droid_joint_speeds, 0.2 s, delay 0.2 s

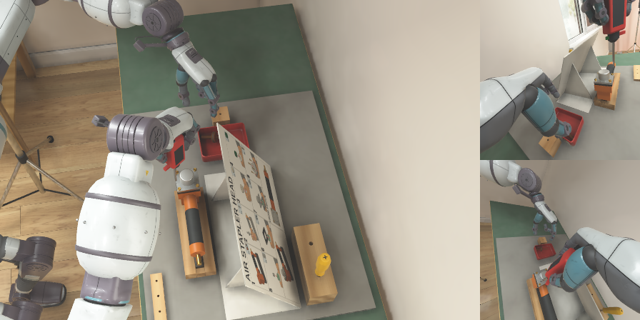R joints 141 25 -69 101 96 -79 25, 654 123 344, -3 1 -100, 54 84 -1, 35, tips 27 29 153, 28 85 155, 5 83 154. L joints -16 98 62 111 117 -47 -5, 691 353 191, 7 -35 -94, -84 49 -24, 48, tips 22 -11 153, 22 -104 155, 9 -54 93. Torso joints 273. Base. Camera 816 -545 1465, -1 50 -87, 100 4 2

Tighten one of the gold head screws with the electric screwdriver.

[0.15, -0.16, -0.17, -0.06, -0.30, -0.10, 0.79, 0.83, 0.000, 0.000, 0.000, 0.000, 0.000, 0.000, 0.000, 0.000, 0.000, 0.00, 0.00, 0.00, 0.01, 0.00, 0.00, 0.00, 0.60, 0.000, 0.000, 0.000, 0.000, 0.000, 0.000, 0.000, 0.000, 0.000, 0.000, 0.000, 0.000, 0.00]
